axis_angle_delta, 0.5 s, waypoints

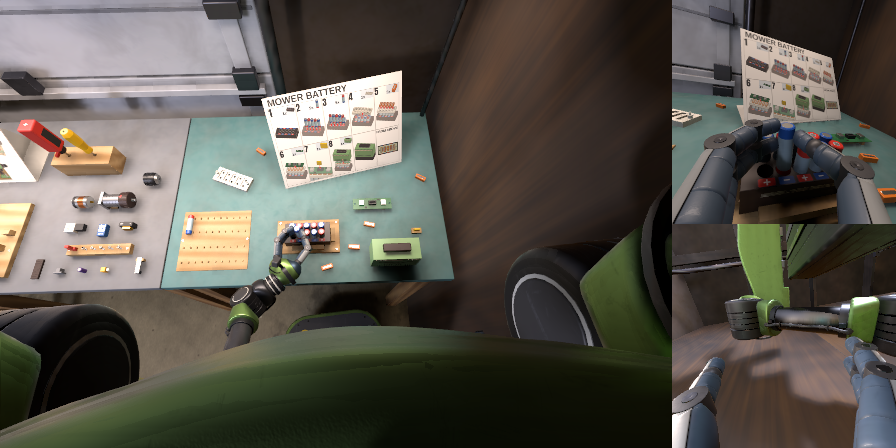R -2 -227 1275, -13 -2 99, -99 3 -13, 126, tips 0 -75 146, 12 74 147, -12 74 147. L 406 74 952, 94 -33 -1, -33 -94 7, 13, tips 0 18 145, 12 -12 146, -12 -12 146. Base. Head -7 68. Camera 85 -7 1794, 37 -4 -93, -12 -99 0

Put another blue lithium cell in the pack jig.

right position: 0.0 0.0 0.0; thumb: 0.0 0.0 0.0; index: 0.0 0.0 0.0; middle: 0.0 0.0 0.0
left position: -1.1 0.4 0.6; gripper: 2.2; thumb: 0.0 0.4 0.0; index: 0.0 -0.7 0.0; middle: 0.0 -0.6 0.0
base: 0.0 0.0 0.0
head: -0.1 -0.1
